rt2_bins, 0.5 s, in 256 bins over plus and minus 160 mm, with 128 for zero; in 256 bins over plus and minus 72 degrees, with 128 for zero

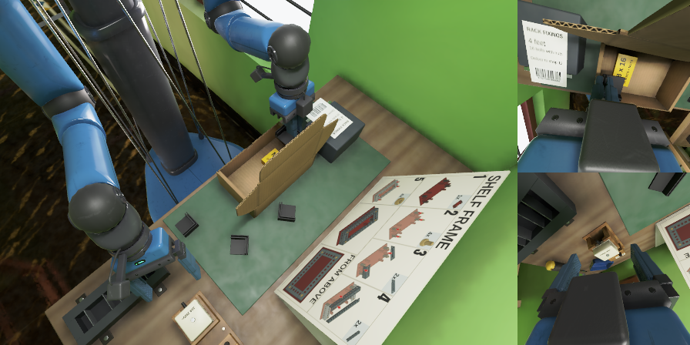R 491 -287 111, 51 -4 -86, 36 92 17, 94. L 417 143 128, 20 2 -98, 1 -100 -2, 6. Base. Camera 650 -206 730, -31 30 -90, 69 72 1

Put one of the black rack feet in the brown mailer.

0 128 128 128 128 128 128 0 119 47 97 127 127 127 255 128 128 128
